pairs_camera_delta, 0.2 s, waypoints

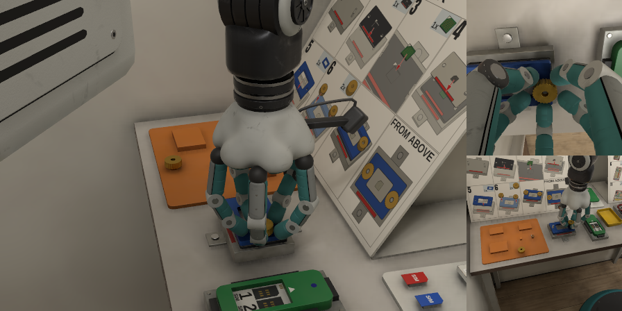R 32 74 639, 1 87 50, -70 36 -61, 29, tips 0 -22 147, 22 -7 147, 13 18 146, -13 18 147, -22 -7 147. Camera 427, -1 -87 -50

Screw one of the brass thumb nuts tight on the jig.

position x=+0 y=+1 z=+0 rotation rx=+0.0 ry=+0.1 rz=+0.1 grip=+1 thumb thumb_x=+0 thumb_y=+0 thumb_z=-1 index index_x=+0 index_y=+0 index_z=+0 middle middle_x=+0 middle_y=+0 middle_z=+0 ring ring_x=+0 ring_y=+0 ring_z=+0 little little_x=+0 little_y=+0 little_z=+0
